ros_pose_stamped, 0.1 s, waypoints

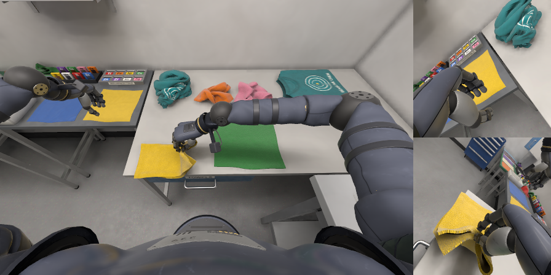R 412 89 924, 0 16 -99, -1 99 16, 0, tips 21 46 122, 23 60 126, 3 52 124, -12 49 121, -28 51 109. L 545 419 1003, 0 0 -100, -100 0 0, 31, tips 15 -24 124, 21 -70 125, 4 -70 125, -12 -71 122, -28 -73 109. Base. Head 0 56. Camera 121 0 1427, 56 0 -83, 0 -100 0
right_pose: {position: {x: 0.4116, y: 0.0888, z: 0.9240}, orientation: {x: -0.003, y: 0.997, z: 0.081, w: 0.002}}
right_gripper: {position: 0.0000}
right_thumb: {thumb_x: 0.0205, thumb_y: 0.0460, thumb_z: 0.1218}
right_index: {index_x: 0.0230, index_y: 0.0597, index_z: 0.1263}
right_middle: {middle_x: 0.0032, middle_y: 0.0516, middle_z: 0.1243}
right_ring: {ring_x: -0.0122, ring_y: 0.0495, ring_z: 0.1212}
right_little: {little_x: -0.0279, little_y: 0.0510, little_z: 0.1094}
left_pose: {position: {x: 0.5446, y: 0.4194, z: 1.0026}, orientation: {x: -0.708, y: 0.706, z: 0.000, w: 0.001}}
left_gripper: {position: 0.0309}
left_thumb: {thumb_x: 0.0151, thumb_y: -0.0240, thumb_z: 0.1241}
left_index: {index_x: 0.0209, index_y: -0.0701, index_z: 0.1254}
left_middle: {middle_x: 0.0040, middle_y: -0.0698, middle_z: 0.1252}
left_ring: {ring_x: -0.0122, ring_y: -0.0709, ring_z: 0.1216}
left_little: {little_x: -0.0279, little_y: -0.0727, little_z: 0.1094}
base: {forward: 0.0000, left: 0.0000, turn_left: 0.000}
head: {pan: -0.001, tilt: 0.976}

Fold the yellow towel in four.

right_pose: {position: {x: 0.4116, y: 0.0886, z: 0.9240}, orientation: {x: -0.003, y: 0.997, z: 0.081, w: 0.002}}
right_thumb: {thumb_x: 0.0216, thumb_y: 0.0795, thumb_z: 0.1006}
right_index: {index_x: 0.0190, index_y: 0.0329, index_z: 0.1138}
right_middle: {middle_x: 0.0053, middle_y: 0.0421, middle_z: 0.1195}
right_ring: {ring_x: -0.0122, ring_y: 0.0503, ring_z: 0.1212}
right_little: {little_x: -0.0278, little_y: 0.0509, little_z: 0.1094}
left_pose: {position: {x: 0.5444, y: 0.4191, z: 1.0027}, orientation: {x: -0.708, y: 0.706, z: 0.000, w: 0.001}}
left_gripper: {position: 0.0316}
left_thumb: {thumb_x: 0.0152, thumb_y: -0.0239, thumb_z: 0.1241}
left_index: {index_x: 0.0201, index_y: -0.0705, index_z: 0.1253}
left_ring: {ring_x: -0.0122, ring_y: -0.0714, ring_z: 0.1217}
left_little: {little_x: -0.0278, little_y: -0.0725, little_z: 0.1094}
base: {forward: 0.0000, left: 0.0000, turn_left: 0.001}
head: {pan: -0.001, tilt: 0.968}
